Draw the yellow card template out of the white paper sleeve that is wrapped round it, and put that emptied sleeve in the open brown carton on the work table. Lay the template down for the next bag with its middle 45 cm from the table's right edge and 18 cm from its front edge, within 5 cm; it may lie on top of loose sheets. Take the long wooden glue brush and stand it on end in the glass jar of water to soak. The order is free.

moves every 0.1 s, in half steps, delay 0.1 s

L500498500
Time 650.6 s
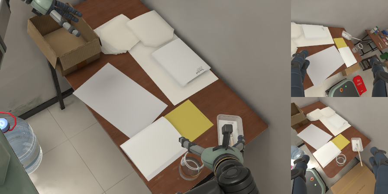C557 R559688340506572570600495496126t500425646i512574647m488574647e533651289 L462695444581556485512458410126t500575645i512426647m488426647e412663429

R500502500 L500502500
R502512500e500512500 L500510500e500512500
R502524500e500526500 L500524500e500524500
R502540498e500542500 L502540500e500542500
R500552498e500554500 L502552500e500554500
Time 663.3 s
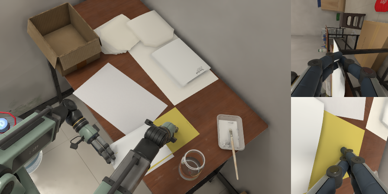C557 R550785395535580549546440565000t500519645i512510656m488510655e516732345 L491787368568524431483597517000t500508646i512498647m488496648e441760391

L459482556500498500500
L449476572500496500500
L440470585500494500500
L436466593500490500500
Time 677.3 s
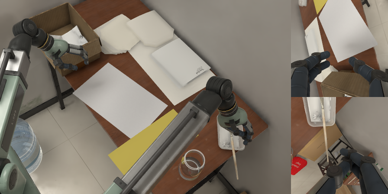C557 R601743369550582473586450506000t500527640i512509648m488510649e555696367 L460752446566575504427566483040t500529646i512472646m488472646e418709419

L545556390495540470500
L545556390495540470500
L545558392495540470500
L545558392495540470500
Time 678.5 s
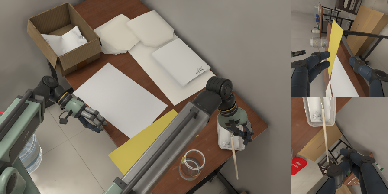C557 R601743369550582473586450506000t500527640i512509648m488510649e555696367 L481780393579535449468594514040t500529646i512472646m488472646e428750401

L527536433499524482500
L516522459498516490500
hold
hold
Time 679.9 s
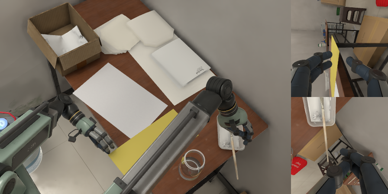C557 R601743369550582473586450506000t500527640i512509648m488510649e555696367 L490788376573524436482597516028t500522646i512477646m488477646e438760395

L546500454t500494500i500505500m500504500
L540502460t500494500i500505500m500504500
L529500469t500494500m500504500
L517500481t500494500i500505500m500504500
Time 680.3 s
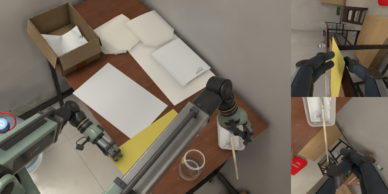C557 R601743369550582473586450506000t500527640i512509648m488510649e555696367 L498788369573524436482597516016t500515646i512483646m488482646e443760389

Lt500494500i500505500m500504500
Lt500494500m500504500
Li500505500m500504500
Lt500494500i500505500m500505500
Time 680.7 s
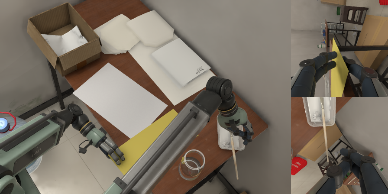C557 R601743369550582473586450506000t500527640i512509648m488510649e555696367 L500788367573524436482597516004t500508646i512488646m488486646e445760387

Lt500495500i500505500
Li500505500m500505500
Rt500492504i500512502m500512502 Li500506499m500506500
Rt500463515i500533503m500532503 Li500507499
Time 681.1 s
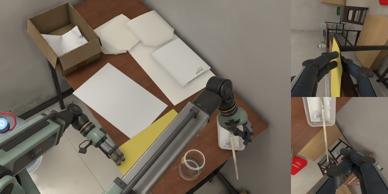C557 R601743369550582473586450506000t500527640i512509648m488510649e555696367 L500788367573524436482597516000t500505647i512490648m488489647e445760387

Rt500432516i500555498m500555498 Li500508499m500507499
Rt500408510i500556497m500556497 Li500508499m500508499
Rt500403507i500557497m500559496 Li500508498m500509498
Rt500442492i500533493m500534492 Lt500494498i500505498m500505498
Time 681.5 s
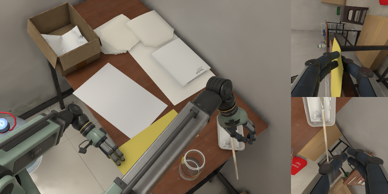C557 R601743369550582473586450506041t500484655i512542651m488542651e555696367 L500788367573524436482597516000t500506648i512493649m488491648e445760387

Rt500474491i500518495 Lt500491496i500507497m500506497
Ri500510498m500509498
Ri500504500m500503500
Rm500500501 Lt500488495i500510496m500510496
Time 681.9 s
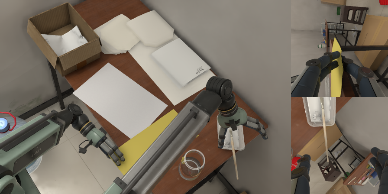C557 R601743369550582473586450506126t500426647i512575644m488575644e555696367 L500788367573524436482597516000t500506648i512494649m488492648e445760387

Rt500504501i500490502m500490502 L500496500t500484492i500513494m500513494
Rt500512501i500483502m500483502 L500482506
Ri500484501m500484501 L499464512498502498500
Rt500508499i500486500m500486500 L499434524498502496500
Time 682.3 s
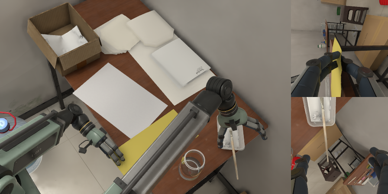C557 R601743369550582473586450506122t500428647i512568646m488568646e555696367 L500788367573524436482597516000t500505647i512494648m488492648e445760387

Rt500506499i500487500m500486500 L498408534496502494500
Rt500505499i500486501m500485501 L502388546498502492500
Rt500507499i500486497m500486497 L506380554498500492500
Rt500508499i500494501m500493501 L507378558498498490500
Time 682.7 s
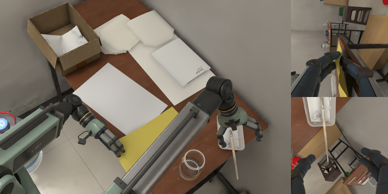C557 R601743369550582473586450506095t500439646i512551646m488551646e555696367 L500775372573522435484598515000t500504647i512495648m488494647e445752391

Rt500509500i500494497m500495497 L509378562498496490500
R500498500t500510500 L511380569499494488500
Rt500510498 L513384573501492486500
Rt500504498 L516388579501492486500m500510496
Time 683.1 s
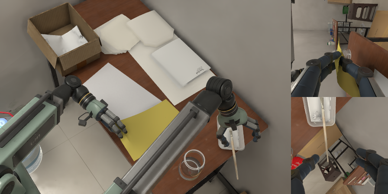C557 R601743369550582473586450506076t500449646i512542644m488541644e555696367 L501756382575518436489598514000t500504647i512495648m488494647e445739399

Rt500502500i500496499m500496499 L516390583501490486500
Rt500504497i500500499m500500499 L516394589501490486500
Rt500506500i500498500m500498500 L516400593501488484500
Rt500504497i500502500m500502500 L513410601503488484500
